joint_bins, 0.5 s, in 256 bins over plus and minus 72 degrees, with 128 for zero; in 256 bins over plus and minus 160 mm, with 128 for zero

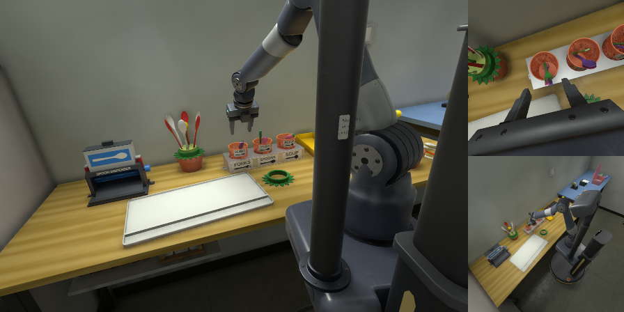R joints -32 32 89 -16 34 32, 534 259 188, 46 10 -88, 21 -98 -1, 60. Torso joints 468. Base. Camera -375 298 468, 92 0 -39, -4 -99 -9

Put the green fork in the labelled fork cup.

120 118 155 46 103 213 139 128 128 128 128
